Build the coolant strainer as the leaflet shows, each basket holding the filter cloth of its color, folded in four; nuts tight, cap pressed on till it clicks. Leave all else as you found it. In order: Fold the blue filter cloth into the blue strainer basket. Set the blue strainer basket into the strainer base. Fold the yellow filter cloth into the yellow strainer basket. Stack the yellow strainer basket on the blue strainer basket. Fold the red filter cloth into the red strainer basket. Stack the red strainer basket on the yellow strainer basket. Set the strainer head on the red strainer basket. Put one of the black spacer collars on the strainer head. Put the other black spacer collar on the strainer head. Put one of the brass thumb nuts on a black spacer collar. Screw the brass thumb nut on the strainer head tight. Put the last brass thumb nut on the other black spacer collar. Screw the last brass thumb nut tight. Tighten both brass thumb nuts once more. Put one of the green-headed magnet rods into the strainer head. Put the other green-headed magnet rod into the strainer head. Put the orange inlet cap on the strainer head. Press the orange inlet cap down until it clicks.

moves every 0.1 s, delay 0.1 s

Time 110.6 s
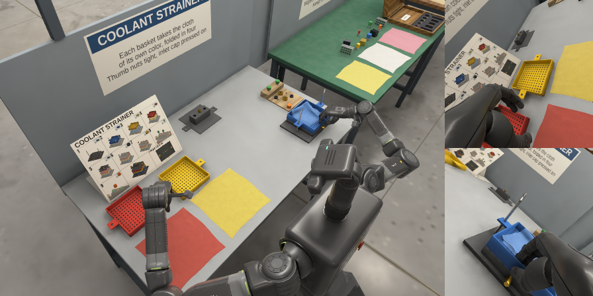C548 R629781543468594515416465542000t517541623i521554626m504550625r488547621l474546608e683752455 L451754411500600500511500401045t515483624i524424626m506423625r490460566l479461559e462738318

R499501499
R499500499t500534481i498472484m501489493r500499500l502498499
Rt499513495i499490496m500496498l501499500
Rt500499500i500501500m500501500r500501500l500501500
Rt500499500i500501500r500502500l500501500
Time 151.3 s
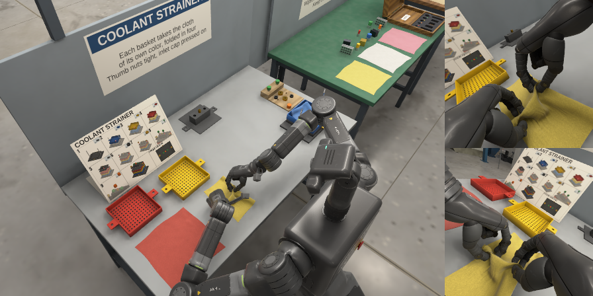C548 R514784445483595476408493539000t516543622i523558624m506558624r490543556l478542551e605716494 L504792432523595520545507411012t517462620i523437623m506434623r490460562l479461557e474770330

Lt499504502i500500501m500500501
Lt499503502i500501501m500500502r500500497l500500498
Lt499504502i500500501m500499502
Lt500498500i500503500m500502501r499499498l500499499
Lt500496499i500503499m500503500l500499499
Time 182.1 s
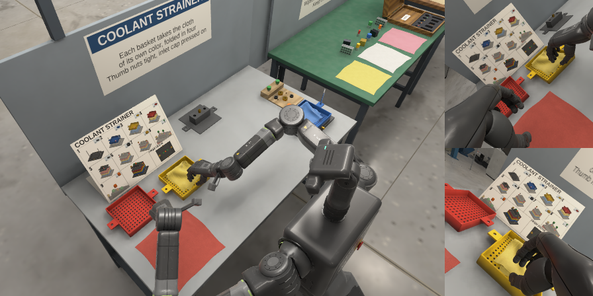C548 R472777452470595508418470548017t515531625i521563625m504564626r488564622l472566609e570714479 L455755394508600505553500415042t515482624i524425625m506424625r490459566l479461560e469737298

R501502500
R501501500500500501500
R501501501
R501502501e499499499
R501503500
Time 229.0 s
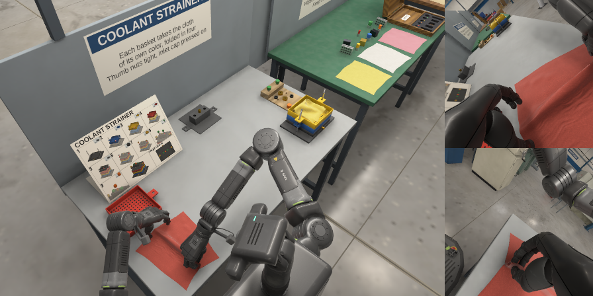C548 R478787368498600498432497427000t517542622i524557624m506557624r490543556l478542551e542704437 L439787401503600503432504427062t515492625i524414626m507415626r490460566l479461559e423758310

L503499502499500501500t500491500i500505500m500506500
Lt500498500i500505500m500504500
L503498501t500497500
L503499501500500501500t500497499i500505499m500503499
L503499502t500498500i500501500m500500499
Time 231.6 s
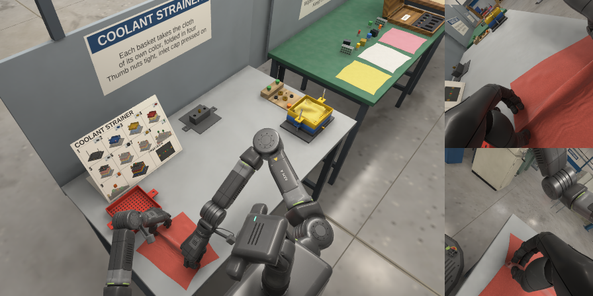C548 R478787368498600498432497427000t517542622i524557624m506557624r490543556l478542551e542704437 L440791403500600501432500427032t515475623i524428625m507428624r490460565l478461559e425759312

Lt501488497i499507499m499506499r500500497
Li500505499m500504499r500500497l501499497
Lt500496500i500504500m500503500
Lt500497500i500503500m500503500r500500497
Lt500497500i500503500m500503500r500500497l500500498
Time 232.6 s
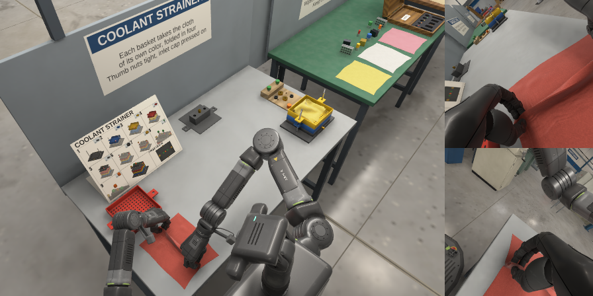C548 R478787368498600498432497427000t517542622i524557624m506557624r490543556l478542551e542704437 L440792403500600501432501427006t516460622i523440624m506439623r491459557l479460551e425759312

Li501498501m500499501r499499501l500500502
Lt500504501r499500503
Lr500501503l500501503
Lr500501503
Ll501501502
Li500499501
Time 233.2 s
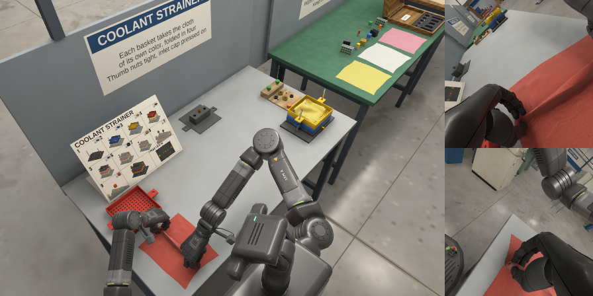C548 R478787368498600498432497427000t517542622i524557624m506557624r490543556l478542551e542704437 L440792403500600501432501427011t515465623i524439624m506438624r490459561l478460555e425759312

Lt500502501m500499501r500500502l501500502
L500501498i500500501m500501501r500501505l500500504
Lt500499500i500499500m500500501
L499502497t501492498i500502499m500504499r500500501l500500501
Lt501485495i499506498m500506497r500500497l501500497
Ll501500497
Lt501491497i499505499m500504499r500500497
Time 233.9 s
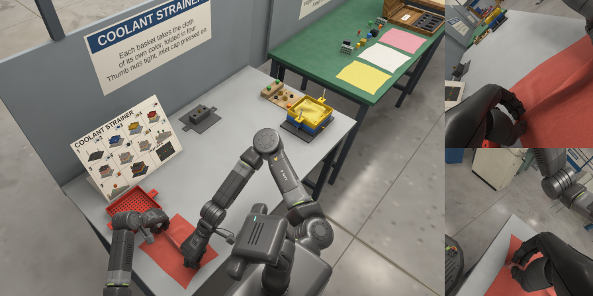C548 R478787368498600498432497427000t517542622i524557624m506557624r490543556l478542551e542704437 L440792402500600501432501427003t516459622i523441624m506441624r490460564l479461558e425759311

Lm500503499r500500497l501499498
Ll500499498
Lt501492497i500505499m500504499r500500497l500500498
Lr500499497l500500498
Ll500499498
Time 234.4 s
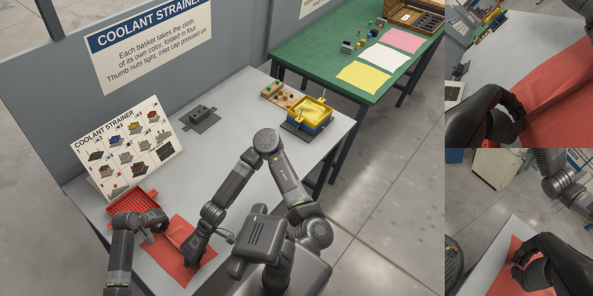C548 R478787368498600498432497427000t517542622i524557624m506557624r490543556l478542551e542704437 L440792402500600501432501427000t516457621i523443624m506443623r490460560l479460554e425759311

Lt501491497m500504499r500499498l500499498
R500498499 L500499498i499505499r500499498e498497499
R500497498 L500496498m499505498l500499499e497496499
R499495498 L499493498t501490496i499506498r500499499e497496499
R500494498 L499490498r499498499e498496500
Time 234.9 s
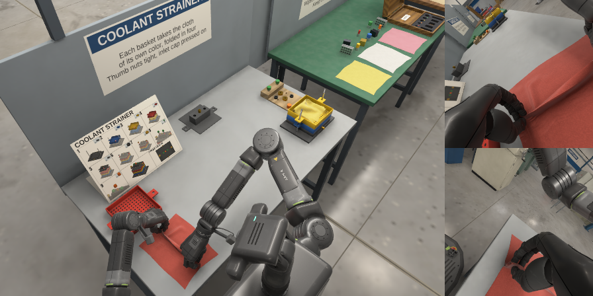C548 R477787368498600498432497427000t517542622i524557624m506557624r490543556l478542551e541704437 L440791402500600500432500427000t516457622i524443625m506444624r490459556l478459551e424758311

R500493498 L499488498501500499500m500505498e498495499
R500493498 L500487498e498495499
R499492498 L499487498
R499492498 L499487498
R499493498 L498488498
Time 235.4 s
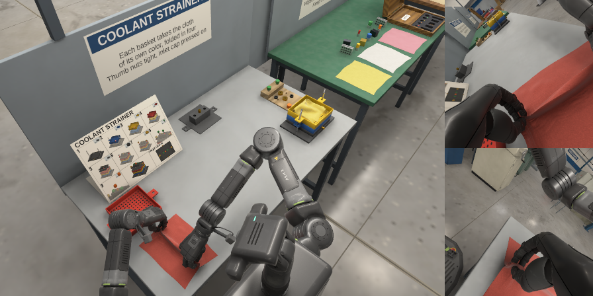C548 R477784367498600498432497427000t517542622i524557624m506557624r490543556l478542551e542702437 L439786401501600501432502427000t516457622i524444624m506444624r490457556l478458551e423756310

R500493498 L499488498501500500500
R500494498 L499490498
R500494498 L500491498
R500496498 L500493498
Re499494498
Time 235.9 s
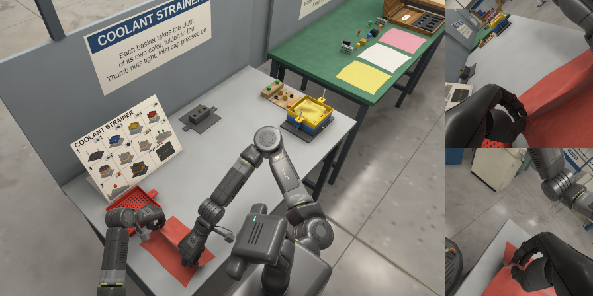C548 R476781367498600498432497427000t517542622i524557624m506557624r490543556l478542551e542700436 L438781400501600502432502427000t516457622i524444624m506444624r490457556l478458551e422754310

hold
hold
hold
hold
R499496497 L499496498
R496494495 L497494495
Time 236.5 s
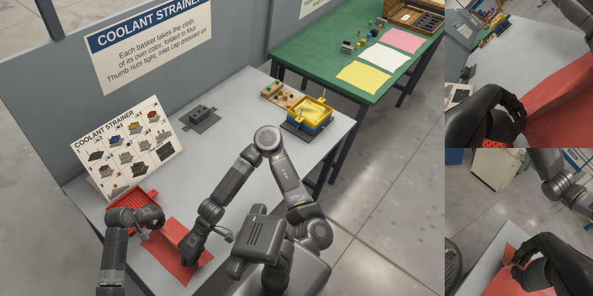C548 R476781366498600498432497427000t517542622i524557624m506557624r490543556l478542551e541699436 L438781400501600502432502427000t516457622i524444624m506444624r490457556l478458551e422754310

R495492493501500500500 L495491494
R495492493 L495492493
R495492493 L495491493499500500500
R495492493500500499500 L495492493
R495492493 L495491494
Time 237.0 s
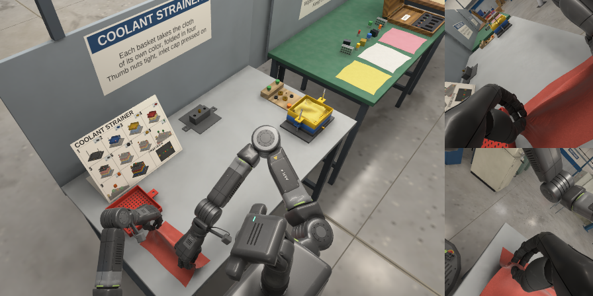C548 R474777364498600499432498427000t517542622i524557624m506557624r490543556l478542551e539697434 L436777398501600502432502427000t516457622i524444624m506444624r490457556l478458551e420753308

R495491493 L495491493500500501500
R495491493501500500500 L495491493
R495490492 L495490493499500501500
R494490492 L494490493
R494490492 L494489492
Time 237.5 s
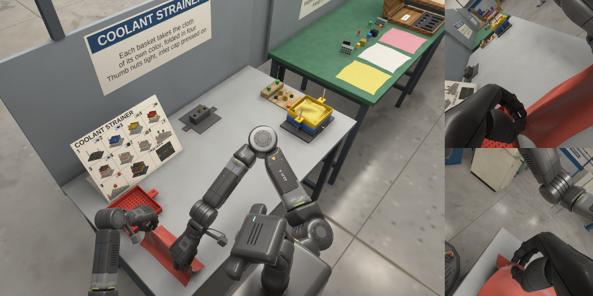C548 R471774361499600500432499427000t517542622i524557624m506557624r490543556l478542551e535695432 L433774395501600501432501427000t516457622i524444624m506444624r490457556l478458551e419751306

R493489492 L493489491
R493488491 L493488491
R492486489 L492486490
R492486489 L492485489
R492486490 L492485490
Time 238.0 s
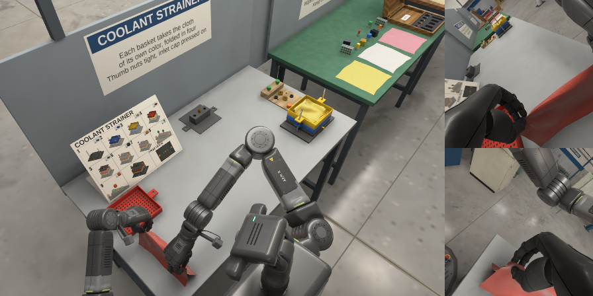C548 R467768356499600500432499427000t517542622i524557624m506557624r490543556l478542551e532693429 L429768390500600500432500427000t516457622i524444624m506444624r490457556l478458551e417748304

R493488491 L493488492
R496492495 L496493495499500501500
R501497499e500497499 L501498500
R507504506499500501500e507501505 L508505506498500502500
R511509510498500502500e512505510 L512509511498500502500
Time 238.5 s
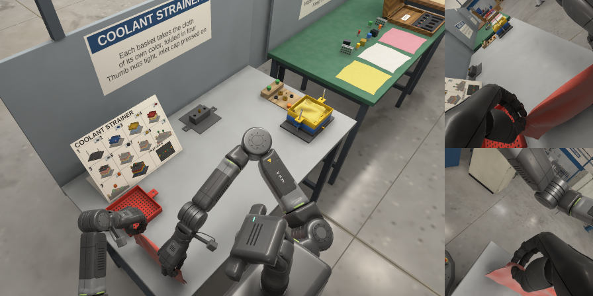C548 R463764353499600500432499427000t517542622i524557624m506557624r490543556l478542551e529691426 L425764387500600500432500427000t516457622i524444624m506444624r490457556l478458551e416746302

R513512513497500502500e515511514 L513512513497500503500
R513511512497500503500 L512510513497500503500
R512510511497500503500 L512509511
R512510510498500502500 L512509510498500502500
R511509511498500502500 L511509510498500503500
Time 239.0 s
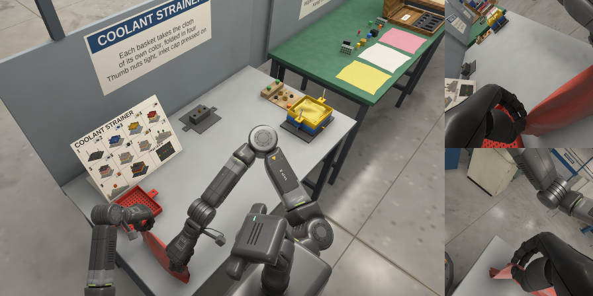C548 R469769358495600495432494427000t517542622i524557624m506557624r490543556l478542551e536694432 L431769393496600495432494427000t516457622i524444624m506444624r490457556l478458551e418746308

R511510510498500502500 L511509510498500503500
R510510510497500502500 L510510510498500503500
R510510509497500502500 L510510509497500502500
R510511509497500503500 L509510509497500502500
R509510509498500503500e514509507 L509509508498500502500
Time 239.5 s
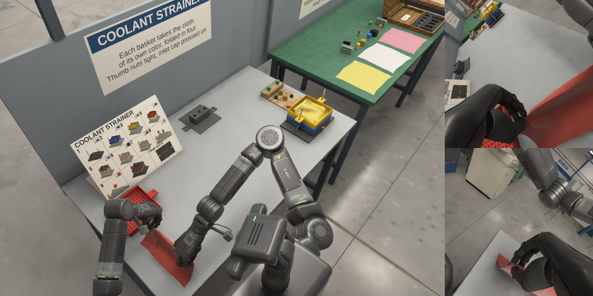C548 R473774363492599491432488427000t517542622i524557624m506557624r490543556l478542551e544701437 L435775398492599491432488427000t516457622i524444624m506444624r490457556l478458551e421747314

R509510508498500502500 L509510508498500503500
R509509507498500502500 L509510507498500503500
R509510507497500502500 L508509508498500503500
R508509507497500503500 L507509507498500502500
R507510507498500502500 L508508507498500502500
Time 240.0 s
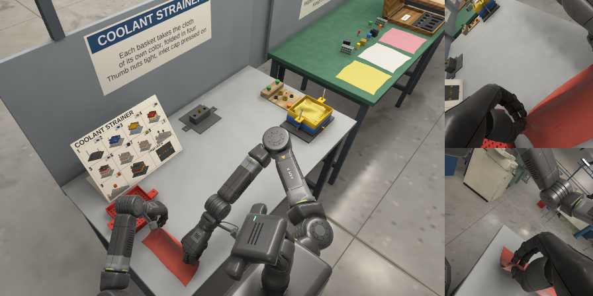C548 R477780368488598487433482428000t517542622i524557624m506557624r490543556l478542551e551706441 L439780402487598487433482428000t516457622i524444624m506444624r490457556l478458551e423748319

R507510506498500502500 L507508506498500502500
R506509505498500502500 L507508506498500502500
R506508505498500502500 L506508505498500502500
R506507505498500502500 L506507505498500502500
R506507505 L506507505498500502500
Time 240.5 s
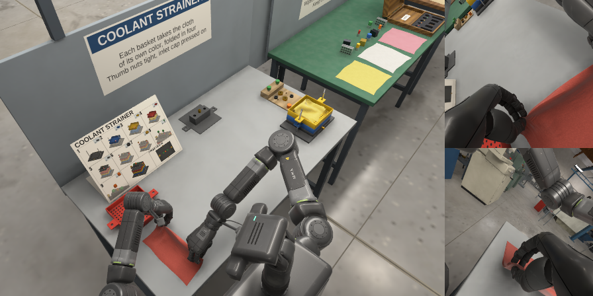C548 R480785371484597483434477429000t517542622i524557624m506557624r490543556l478542551e557713443 L442785405484597483434477429000t516457622i524444624m506444624r490457556l478458551e426749323

R506506505499500501500 L506506505
R506506505 L506506505
R506506505 L505506505e503499505
R505505504 L505505504
R504503502 L504502503
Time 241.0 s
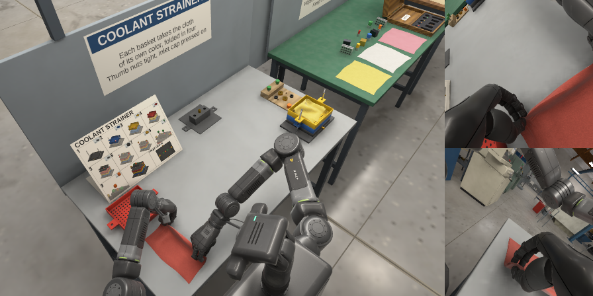C548 R483788374482597481434474429000t517542622i524557624m506557624r490543556l478542551e563718444 L445788408483597481434474429000t516457622i524444624m506445624r490457556l478458551e429749327

hold
hold
R500499499
hold
hold
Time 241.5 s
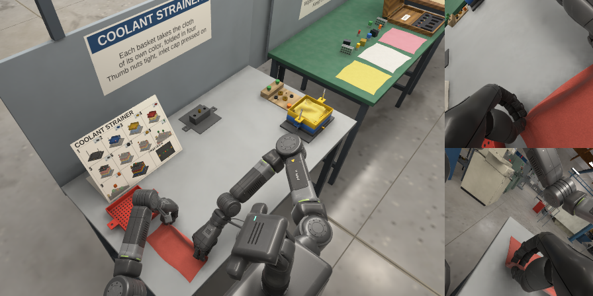C548 R484789375483597481434474429000t517542622i524557624m506557624r490543556l478542551e565719444 L446789409483597481434474429000t516457622i524444624m506445624r490457556l478458551e429749328

hold
hold
R499499498 L500499498
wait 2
R500499498
hold
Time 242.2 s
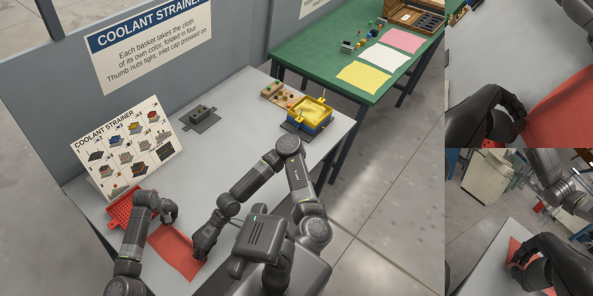C548 R484789375483597481434474429000t517542622i524557624m506557624r490543556l478542551e564719444 L446789409483597481434474429000t516457622i524444624m506445624r490457556l478458551e429749327

hold
R501499499
R502498500t500505498i499498499m500499499r500499502l500500501 L501498500t500495498i499502499m500501499r500501502l501501501
R503498501t499491501i500508500m500508500r500497503l500499503 L502498501t499509502i500492501m500491501r501503503l501502503
R503499501t498480502i500516501m500516501r500498508l500499505 L502498502t499521502i500484501m500483501r500502508l501503506
R502499501t498477502i500516501m500517501r500498508l501498507 L502499501t499524502i500483501m500483501r500501505l501502506
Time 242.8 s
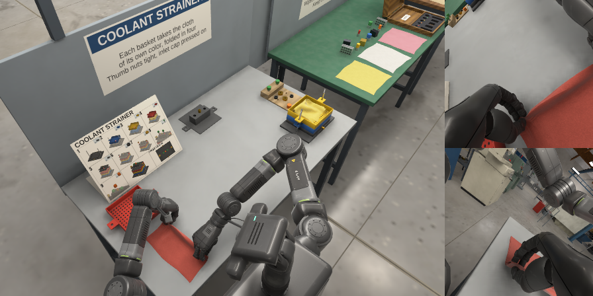C548 R485789375483597481434474429006t516539622i523560624m506560624r490541558l478541553e565719444 L447789409483597481434474429004t516460623i523440625m506440624r490459558l479460553e429749328

R502499501i500511501m500511501 L502499501t500517501r500500504l500501505
Rr500500502l501499503 L502499501r500500502
R502499501t500498500r500500502 L502498501r500500502
R502498501l500500501 L502498501r500500502l500500501
R502498501r500500501 L502498501r500500502
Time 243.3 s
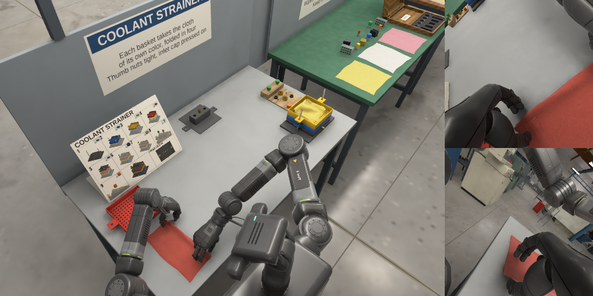C548 R485789376483597481434474429040t515519624i524574625m506574625r490540566l479539559e567720445 L447789411483597481434474429040t515481624i523426625m506426625r490460564l478461559e430748329

R502499500 L502499501
R502499501 L502499501
R502499501l501500500 L502499500
R502497501e503497500 L503496501
R503488501 L503488502
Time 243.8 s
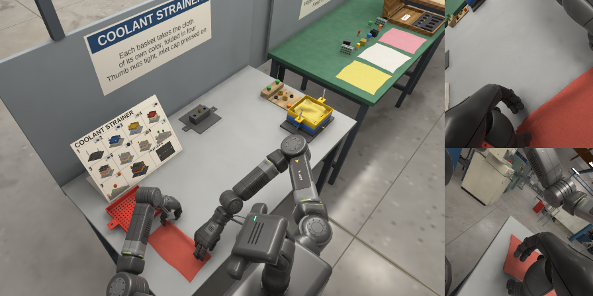C548 R486789377483597481434474429040t515519624i524574625m506574625r490540566l479539560e569721445 L448789412483597481434474429040t515481624i523426625m506426625r490460566l478461559e431748330

R504478502 L504478503
R503475501503501497500 L502475501503500497500
R501478499507501494500 L501477499507499494500
R498482497510501491500 L498482496510498491500
R497485496511502490500e476462493 L497485496511498490500
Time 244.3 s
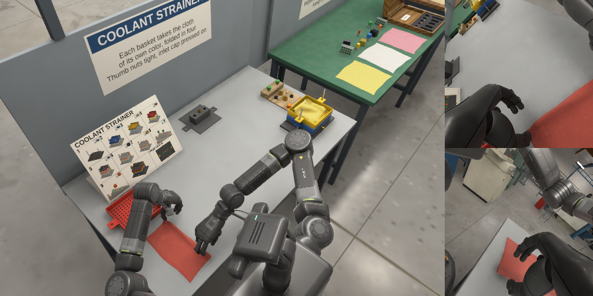C548 R488780379487598487432482429040t515519624i524574625m506574625r490540566l479539560e571713444 L450779413488598487434482428040t515481624i523426625m506426625r490460566l478461559e430746330

R498489497510502490500e477467492 L498489497510498491500
R499493498508503492500e481474492 L499494497508498493500m500499500
R499496500504505495500 L498496494505495495500
R498496502500507497500 L497497491501493496500i500499500
R498497503497509498500 L495496488499491497500
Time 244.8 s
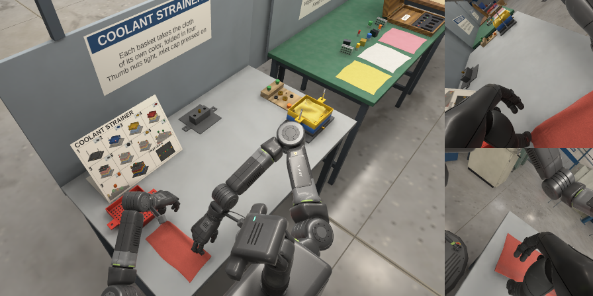C548 R487776379500600499427500432040t515519624i524574625m506574625r490540566l479539560e561699441 L449776412500600500437500422041t515481624i523426625m506425625r490460566l478461559e426751323

R497497503497510499500 L494497487499490497500t500501500
R496497503497511499500 L494497486499489497500
R495497504497512498500 L494497485498488497500i500499500m500499500
R495498505497513498500 L494497484498487496500t500501500
R495498505497513498500t500499500 L495498484498487496500t500501500m500499500
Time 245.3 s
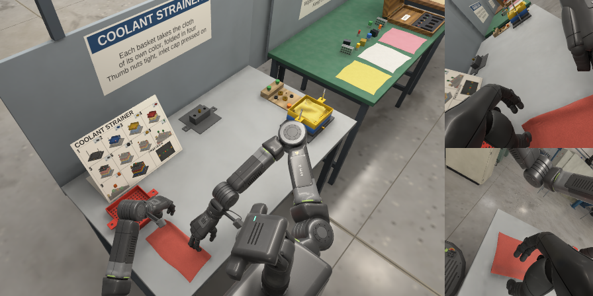C548 R485775381503600493415499447040t515519624i524574625m506574625r490540566l479539560e562698440 L446775405506600498452501412042t515482624i523424625m506425625r490460566l478461559e423753315

R495498505497513498500 L496498483498486496500
R494498506496514498500e501495499 L496498482498486496500t500501500i500499500m500499500
R493499506496516498500 L497499481498485496500t500501500
R493499506496516498500i500501500m500501500 L498499482498484496500
R493499507496516499500 L499499482499484496500e495502477
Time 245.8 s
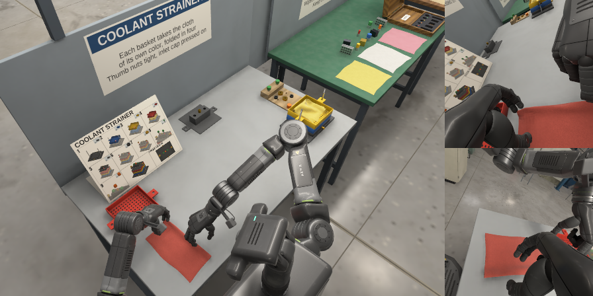C548 R482774384504599486405499469041t514519624i524574625m506574625r490540566l479539560e562696440 L444774397514599497475501403045t515483624i523423625m506423625r490460566l478461559e420755305

R492499507496516500500 L500500482500484496500
R491500506497517501500 L502501481501484496500
R490502505497517501500 L503502481502484496500
R490504505497516501500 L503503481502484497500
R489504504497516502500 L504504482501484497500
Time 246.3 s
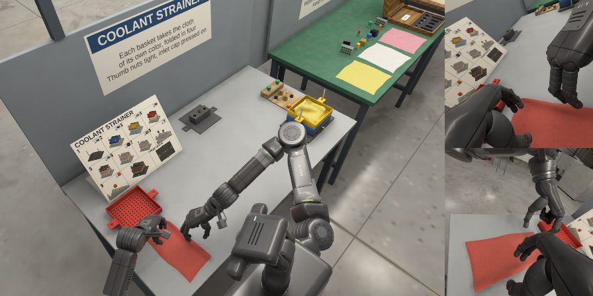C548 R477775387499598479400498497042t514519624i524575625m506575625r490540566l479539560e562699441 L445775388520598503503503400045t515483624i523423625m506423625r490460566l478461559e419758293

R489505503497515502500 L506505483501485497500
R489505503497514502500 L507506484502486497500
R489506503498513501500 L507506484502487498500
R489506502498512501500e488511500 L506506485501488498500
R489506501498512501500 L507506486501489498500
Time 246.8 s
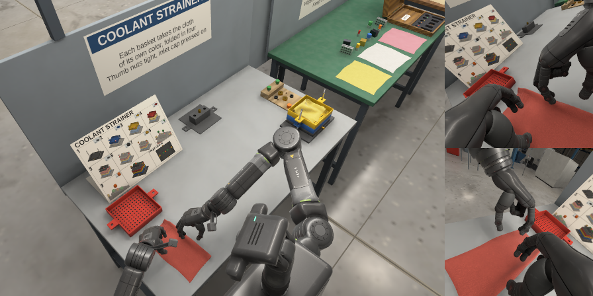C548 R471778389491597476402496521042t514519624i524575625m506575625r490540566l479539560e559708442 L447778381523597512528505404045t515483624i523423625m506423625r490460566l478461559e420762283

R489506501498511502500 L507506487501490498500
R490505501498510502500 L507505488501490498500
R491505501498509501500 L507505489501491498500
R495503500499506501500 L505503492500494499500
R498500500
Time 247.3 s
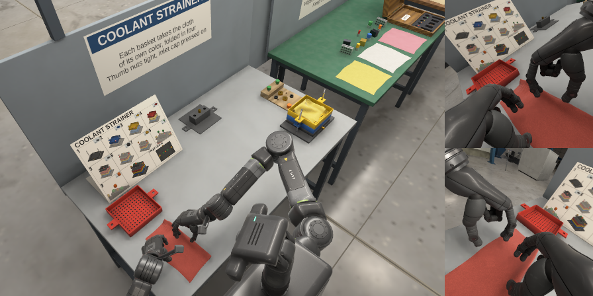C548 R466781390485595475408495538042t514519624i524575625m506575625r490540566l479539560e554713442 L450781375524595517544505410045t515483624i523423625m506423625r490460566l478461559e422765276

hold
L501499500500500500500
L501499500
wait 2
R502500500 L501499500
L502499501
hold
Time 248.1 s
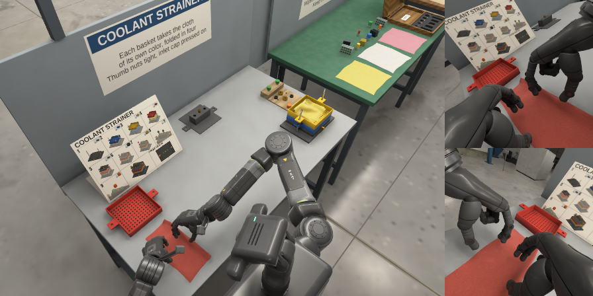C548 R465781390484595475408495539042t514519624i524575625m506575625r490540566l479539560e553714442 L451781375524596517545505411045t515483624i523423625m506423625r490460566l478461559e422766276

L501499500
hold
hold
R501502499 L501500499
R500504499 L501501499
R500507498 L501503500
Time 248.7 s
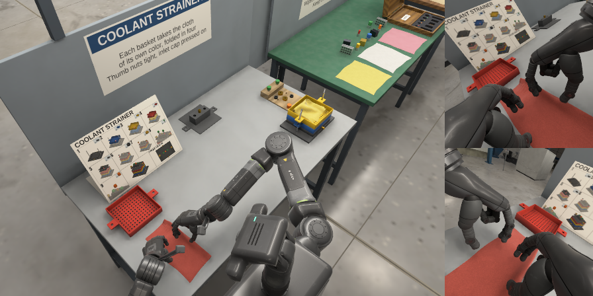C548 R466782390484595475408495539042t514519624i524575625m506575625r490540566l479539560e553715443 L451782375524596517545505411045t515483624i523423625m506423625r490460566l478461559e423766276

R500507498 L501503500
R500509498 L502504500
R500509499 L502504500
R500510499e494504498 L502504500
R500509499e496504499 L501504500
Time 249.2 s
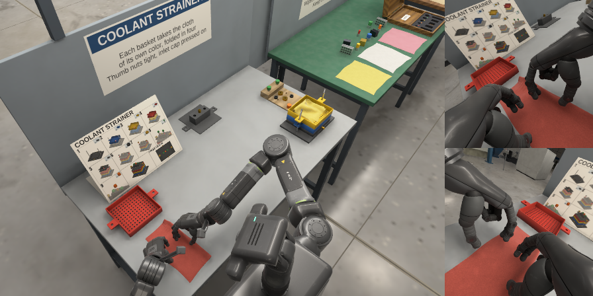C548 R465787389484595475408495539042t514519624i524575625m506575625r490540566l479539560e552718443 L451784375524596517545505411045t515483624i523423625m506423625r490460566l478461559e423767276

R500508499 L501504500
R501508500 L501504500
R501507500 L501503500
R501506500 L501502500
R501503499 L501501500
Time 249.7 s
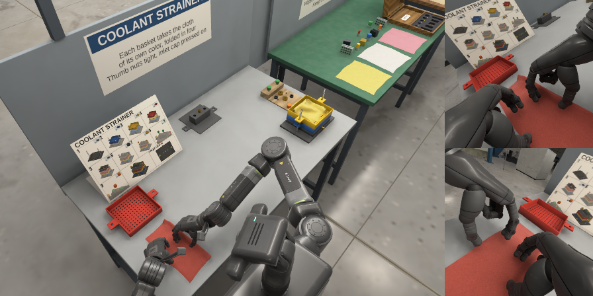C548 R465791389484595475408495539042t515519624i524575625m506575625r490540566l479539560e551721442 L451786375524596517545505411045t515483624i523423625m506423625r490460566l478461559e424768275

hold
Rt500499501
Rt500501501i500498500m500498500
R501503500t501505500i500497500r500500499
Rt501512498i500493499m500494499r500500497l500500497
Rt501518496i499491498m500492498
Rt500513498r500500497l501500497
